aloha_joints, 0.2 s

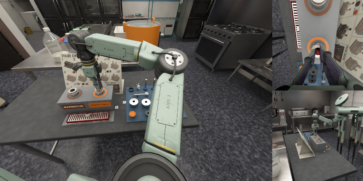R joints 5 113 -80 96 -66 96 -19, 564 362 971, 0 0 -100, 92 39 0, 13. Torso joints 601. Base. Camera 234 25 1335, 69 22 -69, 30 -95 0
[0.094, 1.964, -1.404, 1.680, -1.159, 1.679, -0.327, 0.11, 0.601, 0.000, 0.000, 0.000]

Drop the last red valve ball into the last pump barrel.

[0.093, 1.964, -1.404, 1.680, -1.159, 1.679, -0.327, 0.23, 0.601, 0.000, 0.000, 0.000]
